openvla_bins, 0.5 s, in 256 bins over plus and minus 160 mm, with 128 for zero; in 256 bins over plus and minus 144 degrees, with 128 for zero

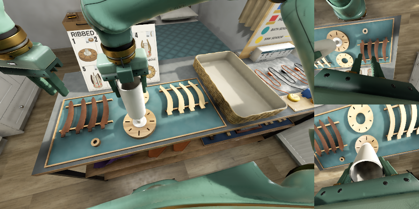R -80 -43 368, 0 56 83, 97 -19 13, 70. L -277 -38 329, 0 56 83, -99 -10 6, 26. Base. Camera 523, 0 -58 -82

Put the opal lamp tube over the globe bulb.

128 159 173 128 128 128 139 128 128 128 128 128 128 61 128 128 128
